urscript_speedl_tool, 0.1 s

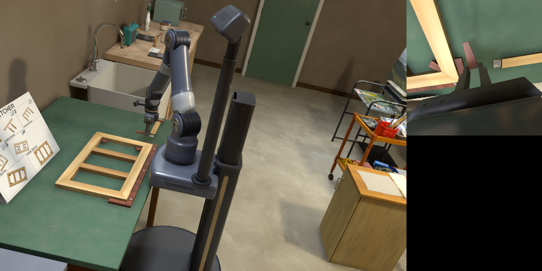R -114 944 1757, -3 100 0, -2 -1 100, 22. Base. Camera 1002, 9 46 88, 98 -20 0

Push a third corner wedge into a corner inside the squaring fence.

speedl(in_tool([0.096, -0.249, 0.003, 0.05, -0.01, -1.29]), a=5)
rq_move(254)
set_base([0.000, 0.000, 0.00])
